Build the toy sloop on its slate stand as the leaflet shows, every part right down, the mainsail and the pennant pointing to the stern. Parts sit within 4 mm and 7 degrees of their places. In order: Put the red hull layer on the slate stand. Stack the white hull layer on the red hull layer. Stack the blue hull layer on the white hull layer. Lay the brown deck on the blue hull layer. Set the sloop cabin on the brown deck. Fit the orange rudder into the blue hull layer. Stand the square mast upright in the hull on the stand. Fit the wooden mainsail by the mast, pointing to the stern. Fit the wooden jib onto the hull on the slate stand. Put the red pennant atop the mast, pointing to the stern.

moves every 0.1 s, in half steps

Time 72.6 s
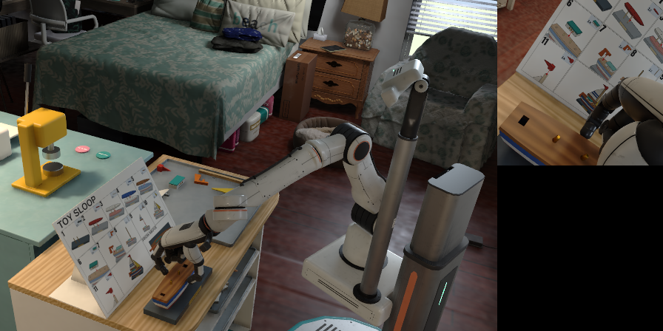C528 R471747533500600497406501535039t521526668i521609670m509563592r485560581l468559574e586658586

Rt498501499m500500509r500498506l502496506
R502496500t501499499i500499499m500499508l501498507
R502490500t501498500m500499507r500500503l501499506
R500484500l500501504
R500472502m500500502r500500503l501500503
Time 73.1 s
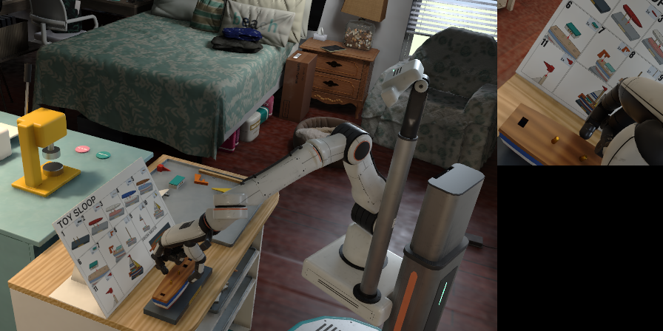C528 R471746533500600497406501535039t521525668i522608670m509562605r486558589l469555583e587658586

R502464502r500500503
R504462503r500500503
R502466500
R500480500r500499502
R502492500
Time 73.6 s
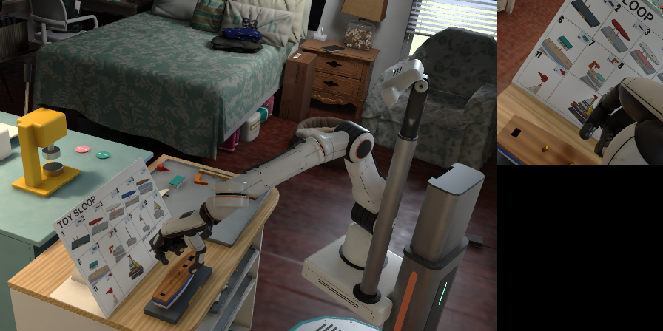C528 R471738533500600497406501535039t521525668i522608670m509562605r486558593l470555585e588657587

hold
R502498502
R501498506t500502496i500498495
R508494522499500506500t501505491i501496491
R516488542500500512500t501505491i501496491
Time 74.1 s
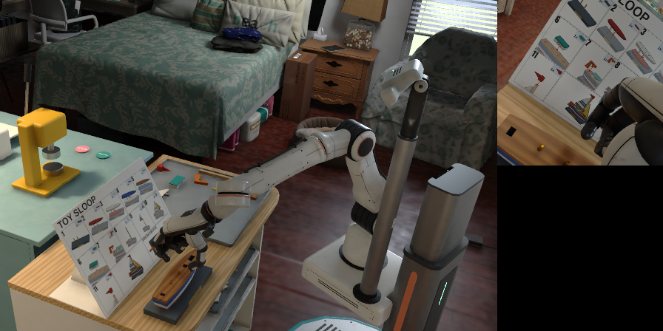C528 R472738534499600497406500535035t522527664i522605664m509562605r486557594l470555585e589656588

R525480570498502520500t502504491i502496492
R529478589499502524500t501503496i500498498
R529480600501500525500t500502501i500498500m500500499r500501499l500500499
R527482603504502523500t500500499i500498498m500500501r500501500
R523486602506504520500t499500502i500499499m500499500
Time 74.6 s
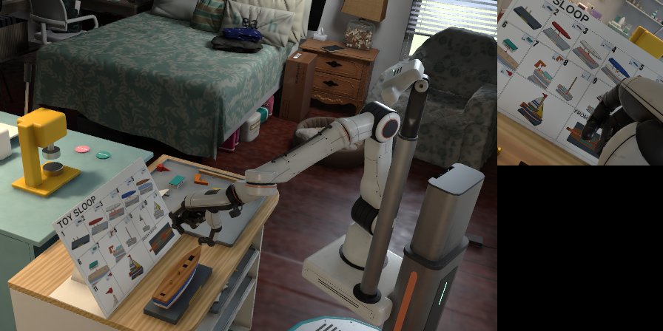C528 R477732558478597497409480536028t523532657i523600658m509562605r486557593l469555584e609647603

R518488605509504518500t500504500i500496498m500500497r500500497l501501498
R512492606512504513500t501501498i500500499m500500499r500499500l501500500
R507494607513504509500m500500501r500500501
R502498604513504505500i500502500r500500502
R498500606514504501500l500500501
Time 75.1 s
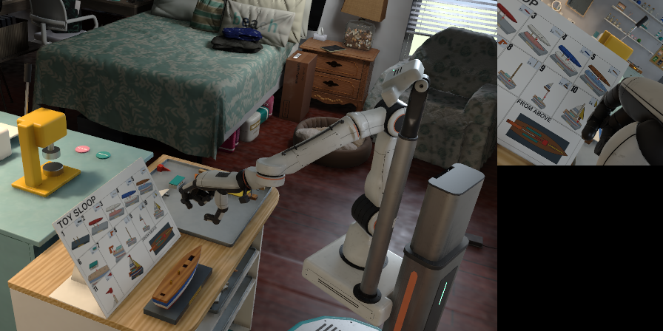C528 R479731590467594508413467535026t524533654i524600656m509562605r486557594l470555584e621645611

R494502605515506499500
R492504604515506499500
R490508604513504498500
R486510603513504496500
R482512602513506496500
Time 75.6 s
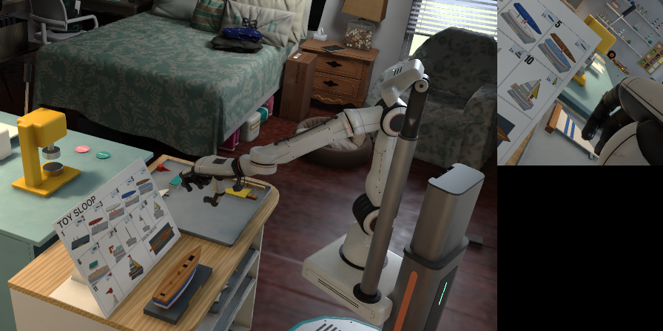C528 R476733619470594519413465534026t524533654i524600656m509562605r486557594l470555585e621645612

R478514602513506496500
R476516601513504496500
R474518601511504494500
R470520600508504489500
R469522598507504485500
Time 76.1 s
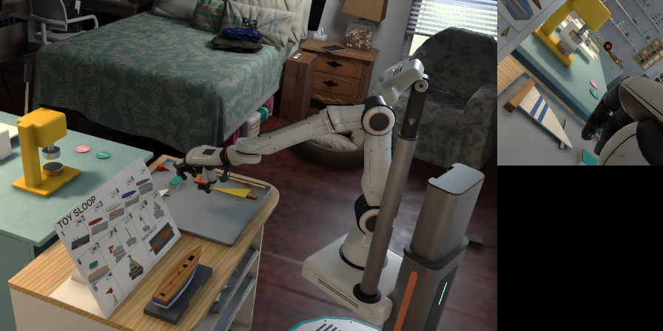C528 R468739647479594528411470534026t524533654i524600656m509562605r486557594l470555585e610646613

R467520593505502485500
R467520587505502485500
R465520583503502484500
R466522581502502482500
R463524583502500482500
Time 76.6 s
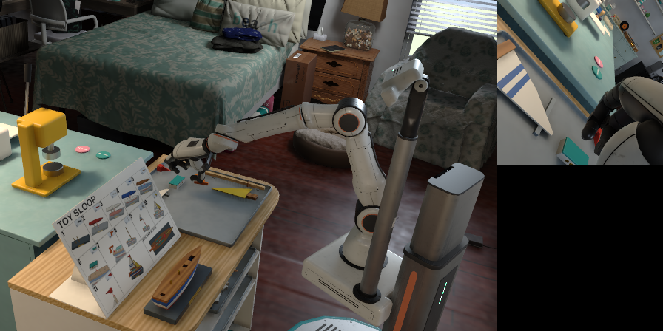C528 R460746670496595530408485535026t524533654i524600656m509562605r486557594l470555585e591652620

R464524581499500484500
R462526580498500481500
R463528572497500483500
R477532546500500490500
R492530521
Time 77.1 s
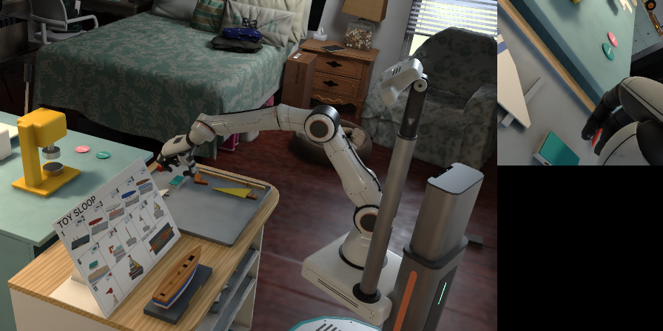C528 R452754688511595528406500535027t524533654i524600656m509562606r486557594l470555585e573663630

R497516504502500500500
R500504500
hold
hold
hold
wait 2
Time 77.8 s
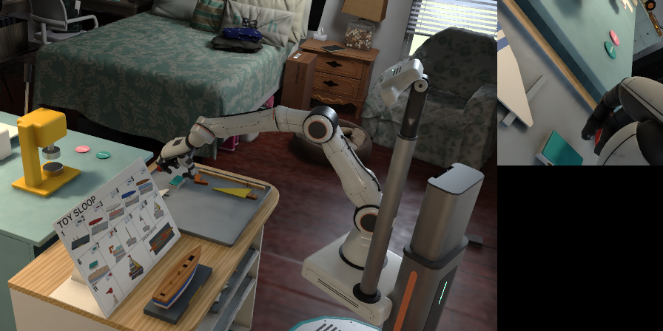C528 R452756688511595529406500535027t524533654i524600656m509562606r486557594l470555585e572664631

R504496499
hold
R502498498
hold
hold
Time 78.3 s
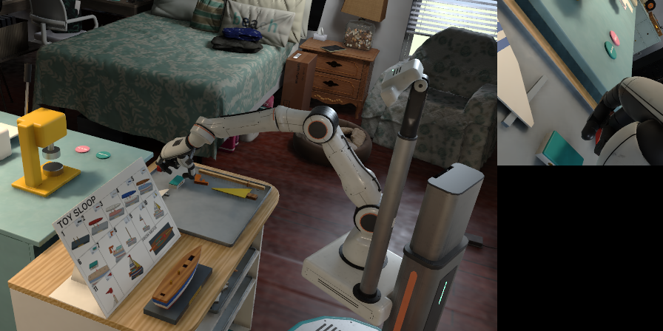C528 R452756688511595529406500535027t524533654i524600656m509562606r486557594l470555585e572664630

R502510500
R502524500
R502532500
R502530500
R502524498
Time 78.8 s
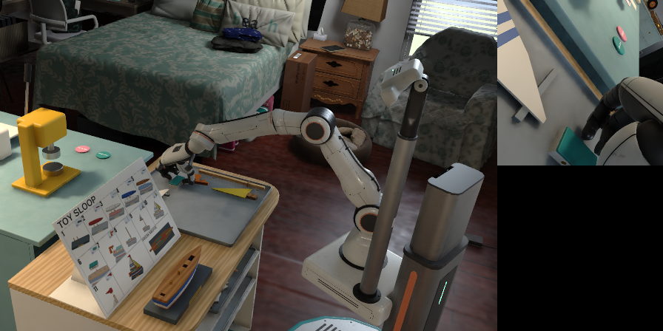C528 R451762688511595529406500535027t524533654i524600656m509562606r486557594l470555585e570666631

R502514500
R502504500
hold
hold
Rt500507500i500495500
hold
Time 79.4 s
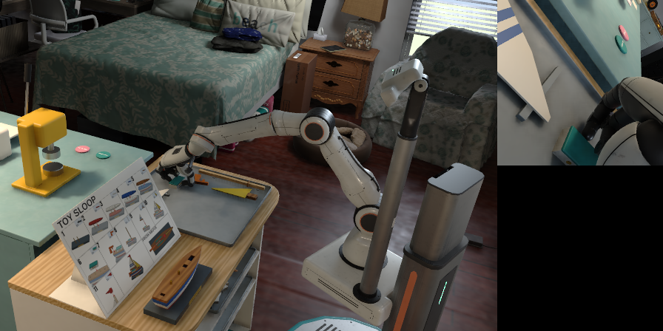C528 R451764688511595529406500535025t524534654i524599656m509562606r486557594l470555585e570666631

Ri501495500
Ri501495500
Ri501495500
Rt500497500i500499500
Rt500500499i500499499m500500498r500500498l501500498
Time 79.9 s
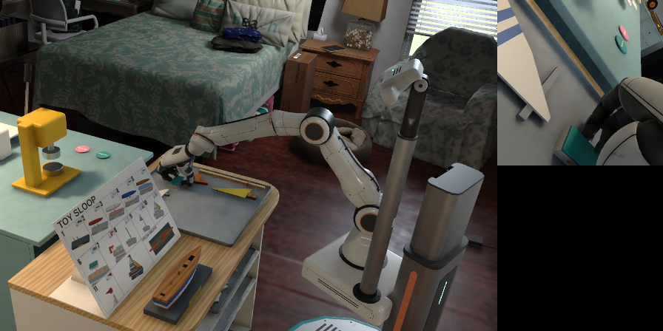C528 R451764688511595529406500535018t524538655i525593657m509562605r486557594l470555585e570666631

Rt501503498i500497498m500499495r500500496l501501496
R502494498r500500496
R502490498t501505499i501494498m500500495r500500496l501501496
R502482500i501495499m500500495r500500496l501501496
R502474500r500500496
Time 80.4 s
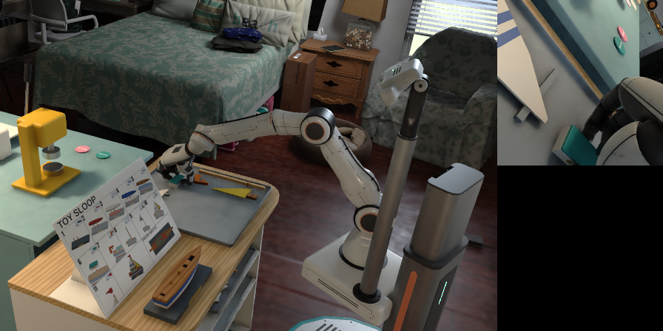C528 R451762688511595529406500535016t524539654i525591656m509561597r486557587l470557578e570666631

R502468500t500505499m500500496r500501496l500501497
R502468500i500495499m500500496r500501496l500501497
R502476500m500500496r500501496l500501497
Ri501495498m500501496r500501496l500501497
hold
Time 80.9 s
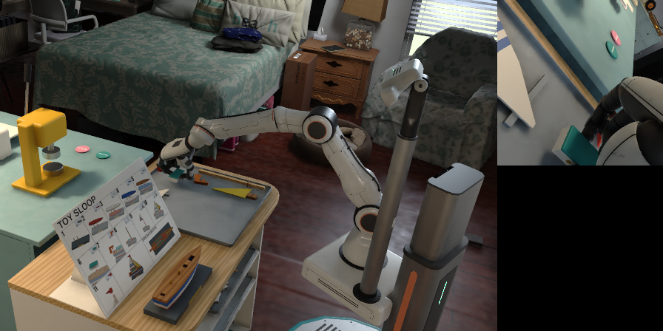C528 R451757688511595529406500535016t524539654i525591656m509562591r486558581l469559574e572665631

Rm500502498r499502498l500501498
hold
R507490493502500502500
R512476480503500505500t500506499m500501499r500502499
R519454463504500509500
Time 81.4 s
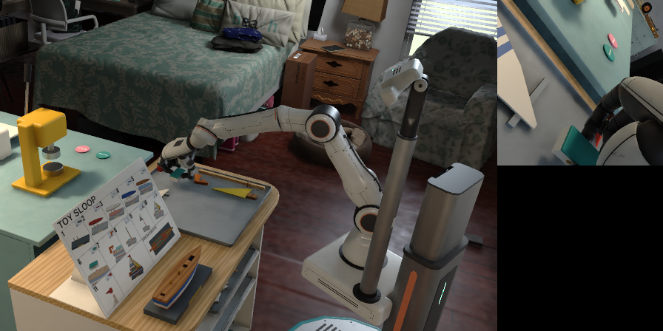C528 R452755686509595530406498535017t524539654i525591656m509563590r486560580l469560572e574663629

R526438448506500513500
R533430437505500517500
R532432431505500517500
R531438427507502518500
R528448422504502519500
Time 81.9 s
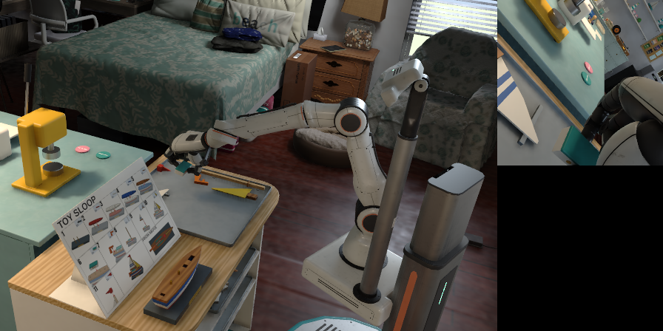C528 R459736667491593536409478535017t524539655i525591656m509564589r486561579l469560572e592651619

R526458419502500519500
R525464415503500517500
R522472409503500517500
R519476402501500516500
R517480401497500514500
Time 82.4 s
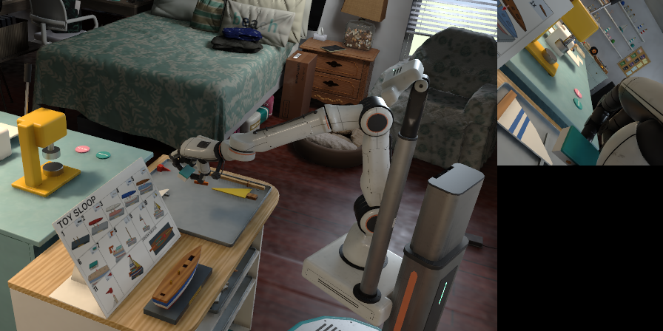C528 R464728642475589537414461534017t524539655i525591656m509564589r486561579l469560572e608646613

R517484401494500509500
R516490399493498505500
R512492396493498503500
R510496398492498500500
R510498396492498498500
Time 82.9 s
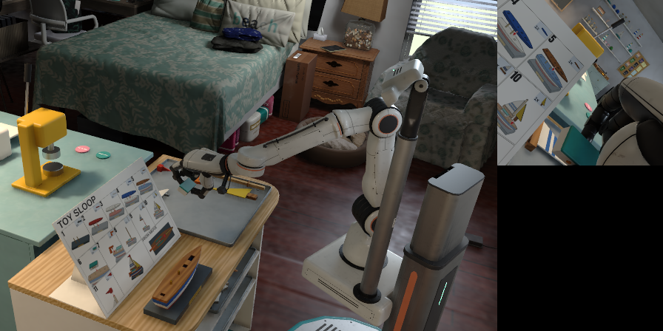C528 R467725613469590532416459535017t524539655i525591656m509564589r486561579l469560572e612646610

R510500398492498498500
R508502398490498498500
R506506395491498496500
R506508397491498494500
R504510397491498492500
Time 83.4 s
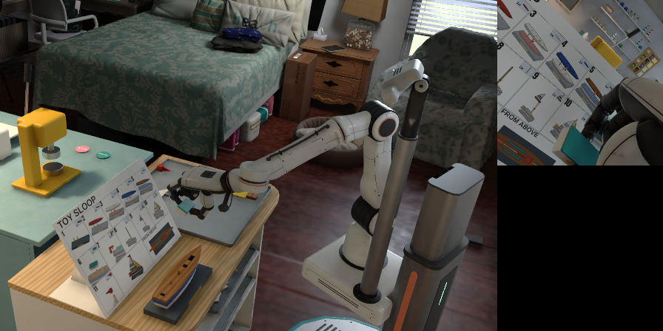C528 R469726588470592526415462536017t524539655i525591656m509564589r486561579l469560572e608647605

R504510399492498490500
R502512396494498487500
R500512396496498481500
R498514398496498477500
R498516398499498473500
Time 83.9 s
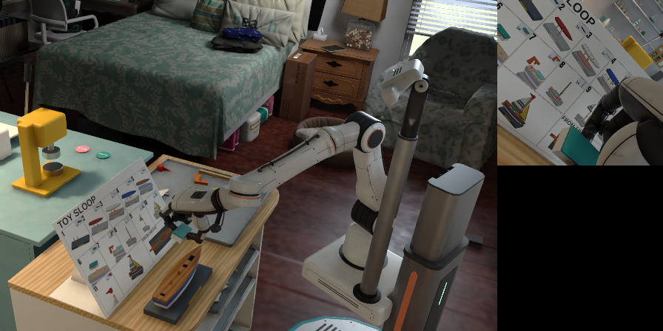C528 R470730559484596522410476537017t524539655i525591656m509564589r486561579l469560572e597651593

R497518402501500472500
R496518405503500472500
R497520414505498474500
R497520424505498476500
R497526442504500480500
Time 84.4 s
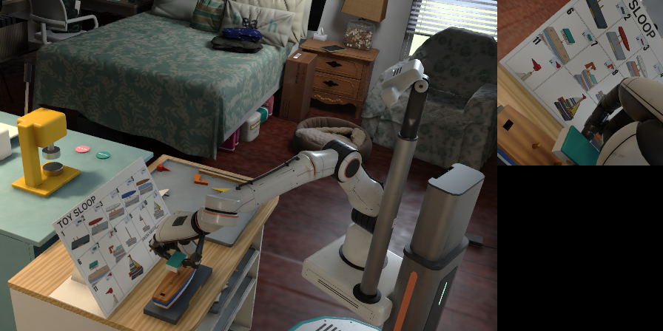C528 R471736532509596527407499536017t524539655i525591656m509564589r486561579l469560572e579667575

R498532471502500488500
R499526494
R502510502
hold
hold
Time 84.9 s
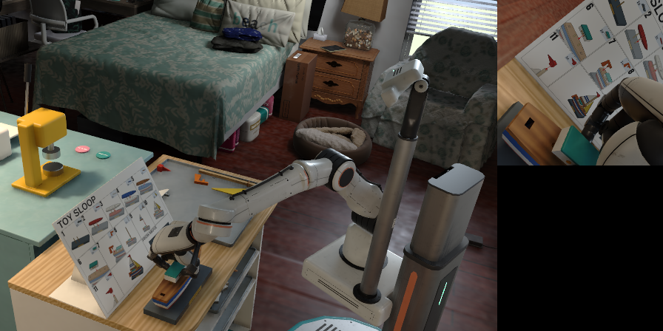C528 R471741530513595528407502536017t524539655i525591656m509564589r486561579l469560572e575672571

hold
hold
hold
R499500504
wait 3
R502502500498502500500
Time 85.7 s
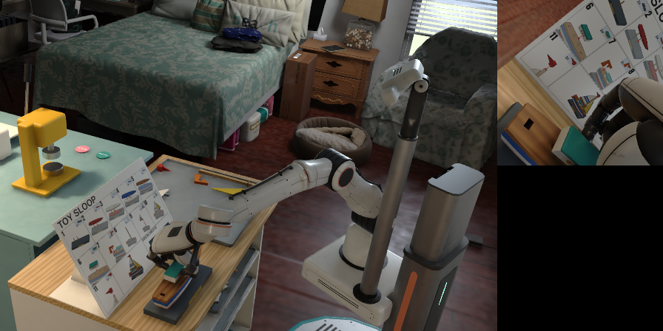C528 R470741530513595528407502536017t524539655i525591656m509564589r486561579l469560572e575672571

R502508502498502498500
R502512502t501506497i500496499
R502510502
R502508502
R502506502
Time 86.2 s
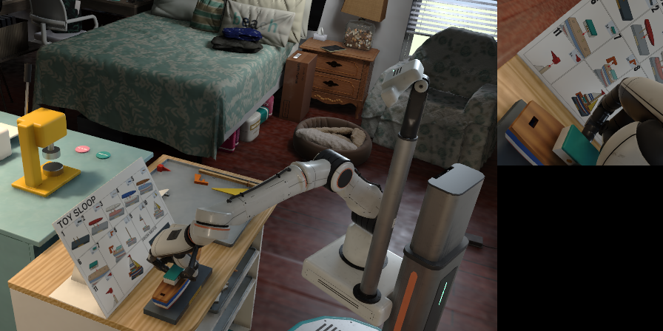C528 R470744531514595527407503537017t524540654i524592657m509564589r486561579l469560572e574673571

R502504500
hold
hold
hold
R502500502499498504500
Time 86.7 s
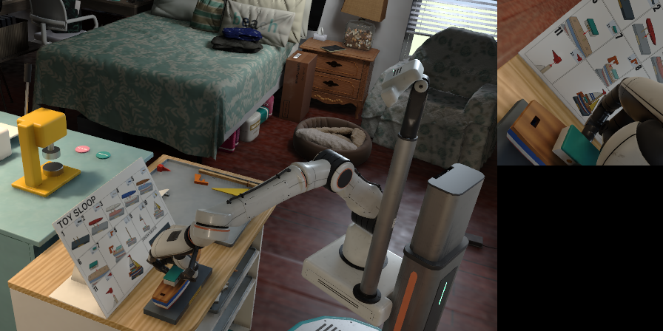C528 R470745530514595527407503537016t524540654i524592657m509564589r486561579l469560572e574673571

R504504501496498507500
R504506501497498506500
R504506501
R504504501500500502500
R502502502
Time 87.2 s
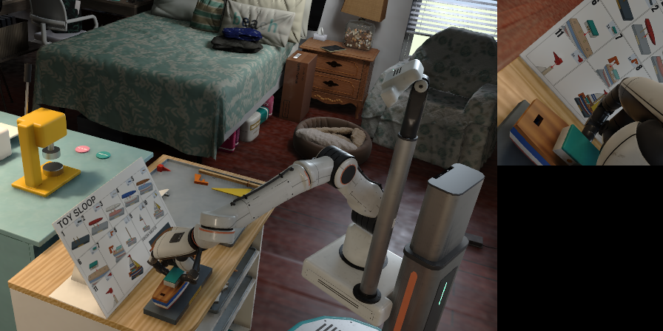C528 R471746530510596526407500536016t524541653i524592657m509564589r486561579l469560572e576671572

R502500502
hold
Rt500503500
Rt500501500i500498500
Rt500499500i500501500
Rt500499500
Rt500498500i500502500
Rt500497500i500503500
Rt499494500i499507500m500499503r500499502l500499502
Rt500496500i499507500m500499508
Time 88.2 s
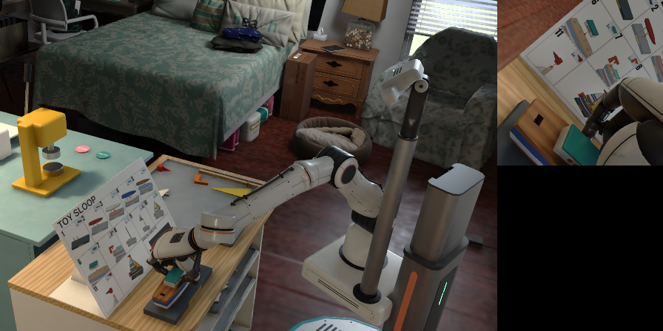C528 R471746530510596526407500536024t523535654i524598656m509563591r486561580l469559573e577671573

Rt500498501i499506500m500497511r500497508l501497507
Rm500499510r500498505l501498504
Rm500500507r500496506l501498508
R502488500m500501505r500497505
R502478500m500500503l501499505
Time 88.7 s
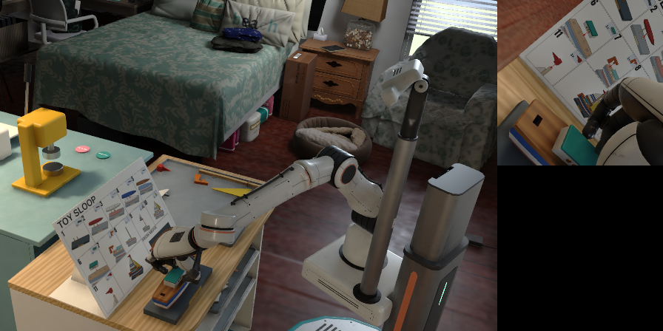C528 R471745530509596526407500536027t524534655i523602656m509562604r486555590l469556583e577671573

R502466500i500498500r500500503
R502460502r500501502l500500502
R502462502i500498500r500501502l500500501
R502474502
R502486502r500501501
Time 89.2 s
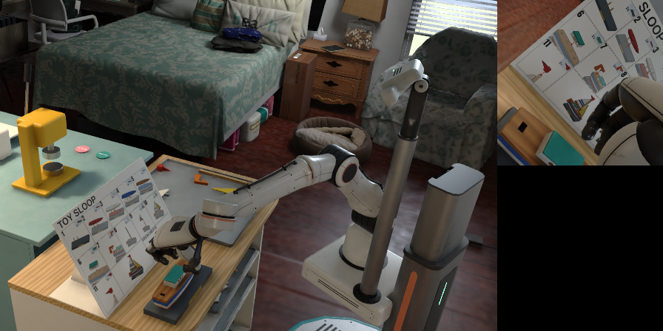C528 R471737530509596526407499536026t524534655i523600656m509562605r486556593l470555585e577670573

hold
hold
hold
R504498523497506506500t501506500i501495500
R507496548496512511500t501512500i501489500
R509494579493518517500t500502500i500499500
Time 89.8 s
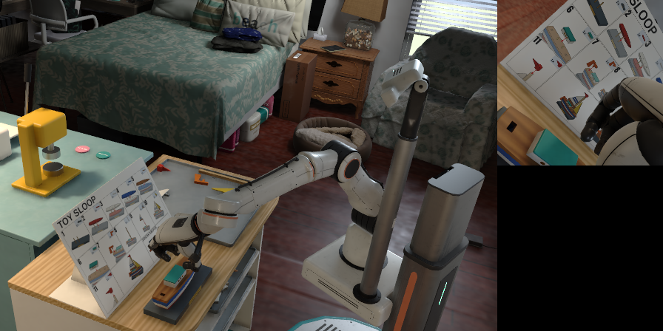C528 R471737533508597525408498539021t524537655i524597656m509562605r486557593l470555585e580666576

R511494598489522522500t500501499i500499499m500500498r500500499l501500498
R513496611489524524500t499496500i500497500m500500501r500500501l501500500
R513496611491524523500t500502500i500495500m500500501
R513500611491526523500t500504500i500496500l500500501
R513502613491526523500t501505500i501496500
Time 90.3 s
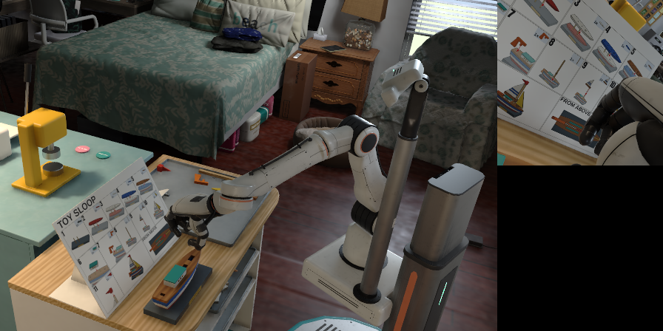C528 R473736560492599515420485558015t524540655i524591656m509561605r486557594l470555585e593653592

R512502614494526521500
R511502610495526517500t500502500i500498500
R511506610495526515500t500499499r499500499
R511506612495526515500t500501499i500497499m500500497r499501497l500501498
R509508610493526515500t500499500i500499500m500501500r499500500l501500500
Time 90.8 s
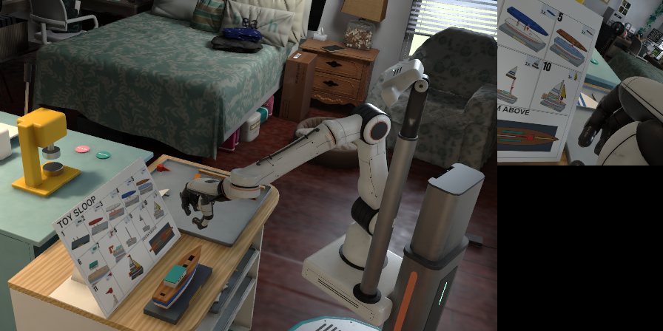C528 R475738593476597510442478578009t524544654i525588656m509562605r486557593l470556584e603648603

R509508612495526515500t500502500i500498499m500500499r500500499l500500499
R509510610495526515500t500501501i500501501m500500502r500500501l500499501
R509512608495526515500i500501500
R509512608495524515500r500500501
R511514610495526513500
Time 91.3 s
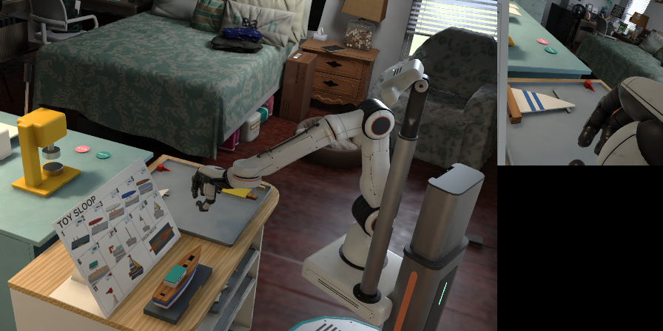C528 R476741623465593509464478591008t525545655i525588656m509562605r486557593l469555585e607647609

R511514610493526513500
R509516608493524513500
R509518608494526511500
R507518607494526509500
R507520609494526509500
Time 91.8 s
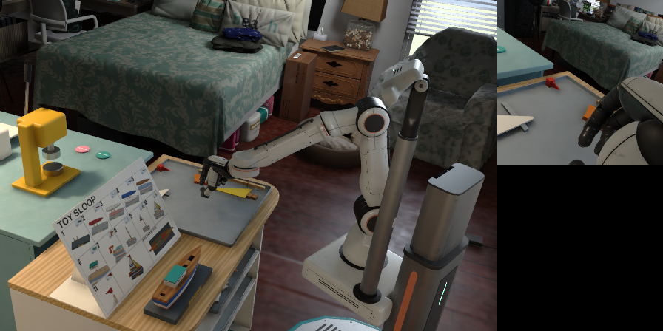C528 R478746653457590511489483598008t525545655i525588656m509562605r486557594l469555585e605647613

R507520607492526509500
R507522607491526506500
R508522605491526506500
R507522601493524507500
R506524593493522505500
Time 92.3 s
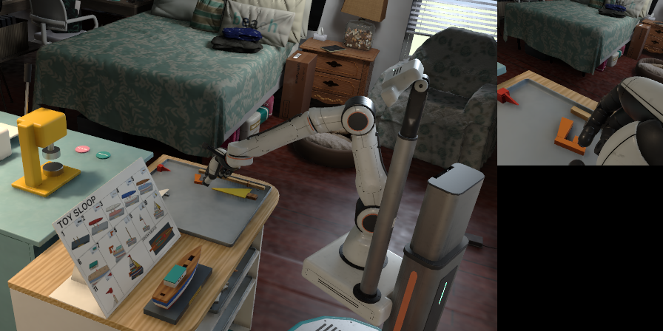C528 R479753681454588512512493599008t525545655i525588656m509562605r486557594l469555585e596650619

R504528562496514501500
R502530529498508500500
R500518508
hold
hold
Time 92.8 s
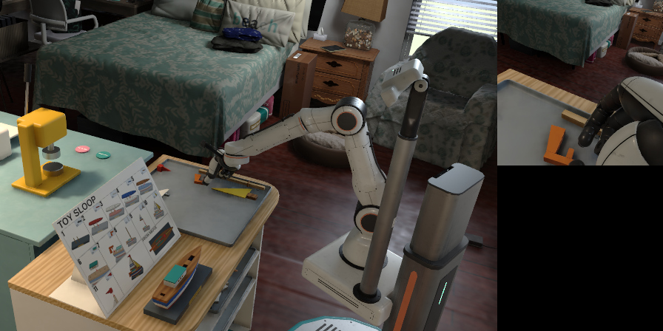C528 R479759690454588512519497598008t525545655i525588656m509562605r486557594l469555585e591652623

hold
hold
hold
R502498498
hold
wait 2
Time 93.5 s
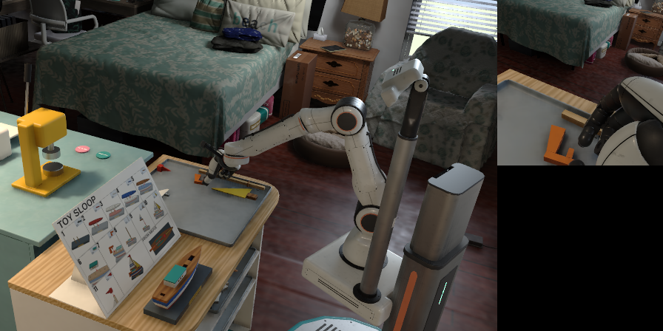C528 R479759690455588512519496598008t525545655i525588656m509562605r486557594l469555585e591652623

R502516500
R502532500502500500500
R502534500
R502520500
R504508499
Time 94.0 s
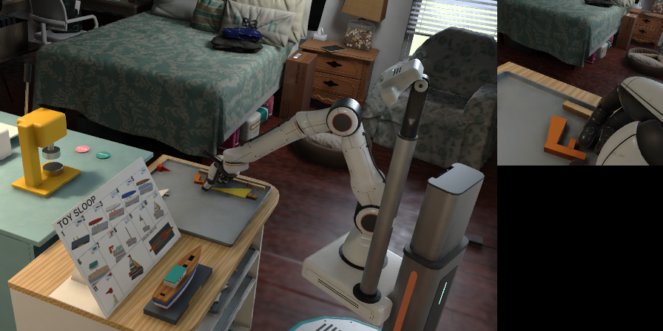C528 R479765690455588513519495598008t525545655i525588656m509562605r486557594l469555585e588654624

hold
R502500500
Rt499500500
Rt499503500i500498500
Rt499505500i500495500
hold
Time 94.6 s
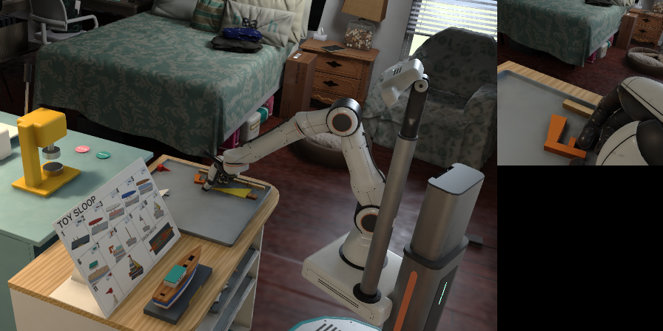C528 R479765690455588513519495598005t525548655i525586657m509562605r486557594l469555585e588654624

Ri500495500
Rt500503500i501495500
Ri501495500
Rt500503500i501495500
Rt500499500i500499500
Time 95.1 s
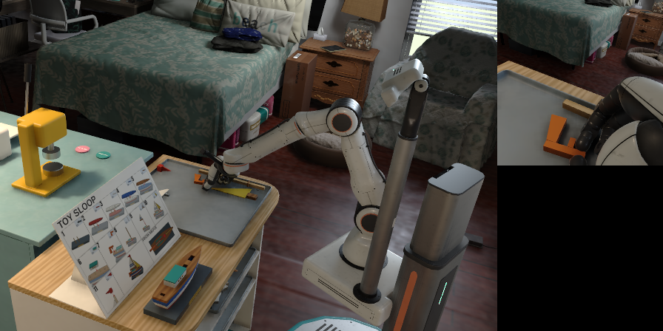C528 R479765690455588513519495598000t525551655i526579657m509562605r486557594l469555585e588654624

Rt500502498i500497498m500500498r500500499l501501499
Rt500506497i501495496m500499495r500500496l501501496
R502498500t500505498i501496497
R502492500t499503499i500497499m500500495r500500496l501501496
R502484498t500503499m500500495r500500496l501501496
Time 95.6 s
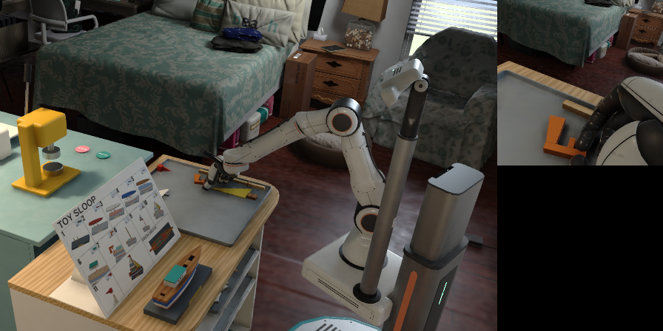C528 R479765690455588513519495598000t525552654i526579656m509561600r486557589l470556581e588654624

R502476498r500501496
R504472499m500500496r500501496l500501497
R504470501m500501496r500501496l500501497
R502472500
R502480500m500501497r500502498l500501498
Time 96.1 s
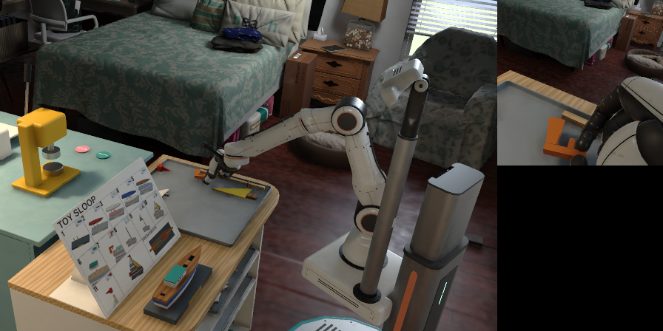C528 R479758690454588513519495598000t525552654i526579657m509562593r486558583l469558575e591652623

hold
hold
R502498492505496497500m500501500r499501499
R502494482509492494500
R500492469516486489500
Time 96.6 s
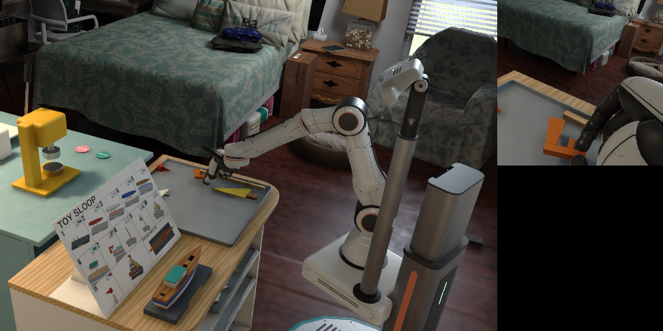C528 R479757687457589516515490598000t525552654i526579657m509563592r486560582l469559574e592652622

R499490461521480486500
R500490459523478484500m500500499r500501499
R502490458523478484500t501504499i501496498l500500499
R500492457523478484500t501505498i501495497m500501498r500501498
R500494457524478482500t501506498i501494497l500500499
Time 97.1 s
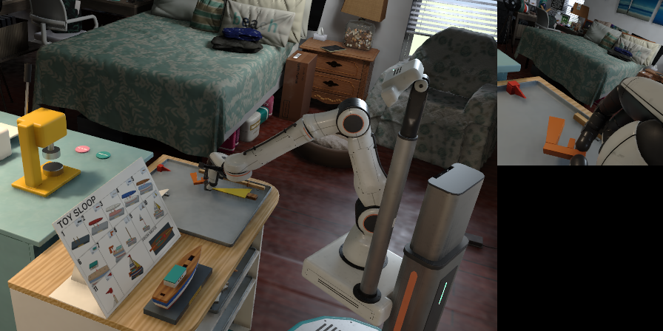C528 R480755676467590528491467594000t525552654i526579656m509564590r486561580l469559573e593651617

R498494457524476482500
R500492457522476484500t501507497i501493496l501501499
R500492459522478484500
R500492459523478484500t501508497i501492496r500501499
R500494457523478484500
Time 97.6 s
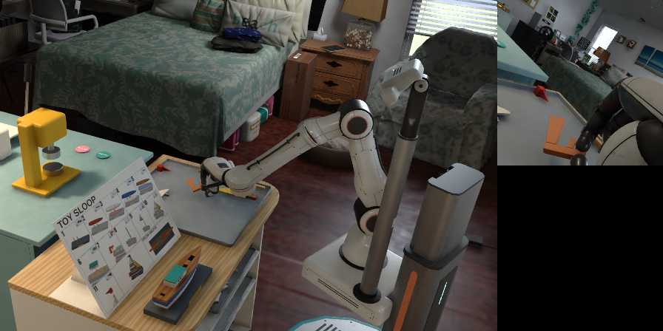C528 R479753667473587541468452582000t525552654i526578656m509564590r486561580l469560572e594650613

R502494458523476484500
R502494460522476484500
R502494460522478484500
R500494457522478484500
R502496458522478482500
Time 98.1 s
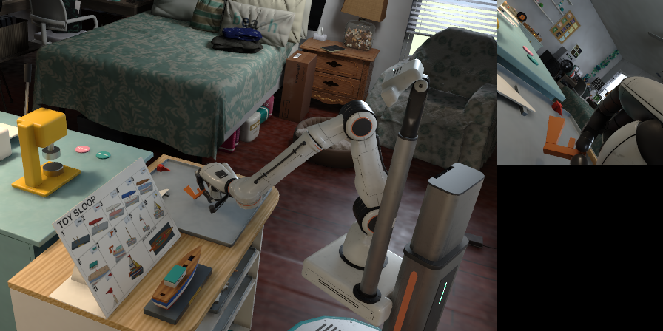C528 R480752654477580555441443558000t525552654i526578656m509564589r486561579l469560572e595650610

R502494460524478482500
R502494460523476484500
R502496460522476484500
R502494460522478484500
R502494460522478484500
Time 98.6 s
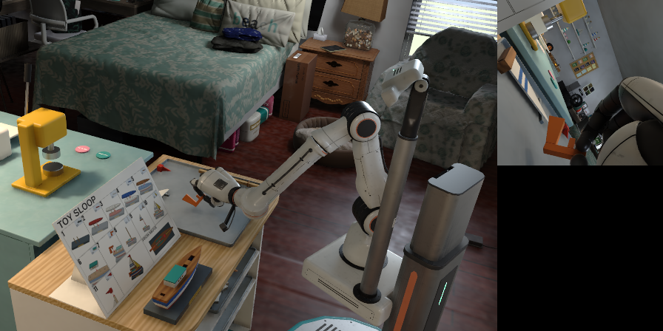C528 R480750645476571566424443533000t525552654i526578656m509564589r486561579l469560572e597649608

R502494460522476484500
R504496460522476484500
R504496460523478484500
R504494460524478482500
R504494460522478482500
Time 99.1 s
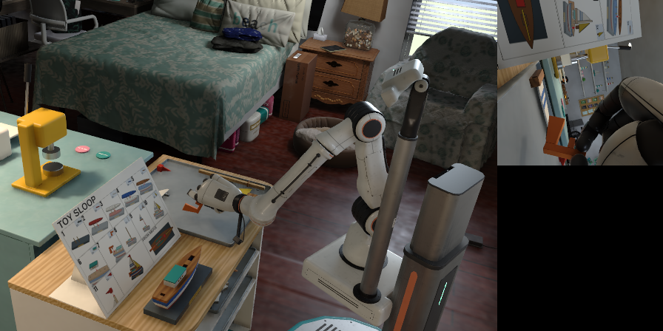C528 R480748633470557576411454500000t525552654i526578656m509564589r486561579l469560572e600649606

R501494462522476484500
R503496462522476484500
R505500464520478483500
R502504470517482487500
R502518482510490492500
